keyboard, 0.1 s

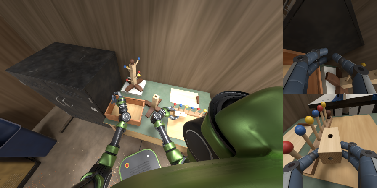R 311 791 366, 89 46 4, 0 9 -100, 39, tips 0 -26 144, 12 30 146, -12 30 146. L -233 663 484, -62 23 75, 41 -72 56, 10, tips 0 14 145, 12 -13 147, -12 -13 147. Camera 882, 0 80 60, 100 0 0

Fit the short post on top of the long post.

R> a9 r9 i1 e1 j4 x15
